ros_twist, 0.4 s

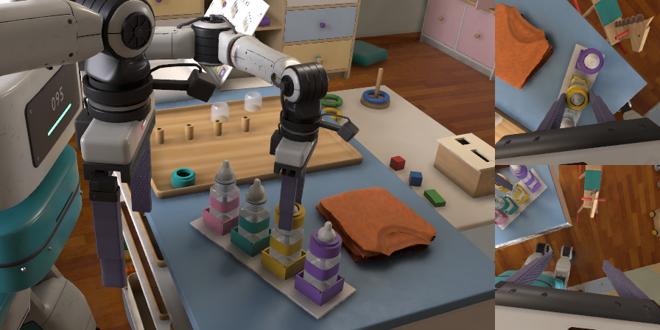R 301 -219 323, 0 0 -100, 0 -100 0, 128. L 510 118 133, 0 0 -100, -26 -97 0, 55. Base. Camera 452 -757 760, -2 85 -52, 100 6 5

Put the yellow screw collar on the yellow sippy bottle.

right_twist: {linear: {x: 0.000, y: 0.000, z: 0.000}, angular: {x: 0.00, y: 0.00, z: 0.00}}
right_gripper: {position: 0.128}
left_twist: {linear: {x: -0.001, y: 0.001, z: -0.017}, angular: {x: 0.00, y: 0.00, z: -0.28}}
left_gripper: {position: 0.045}
cmd_vel: {linear: {x: 0.000, y: 0.000}, angular: {z: 0.000}}
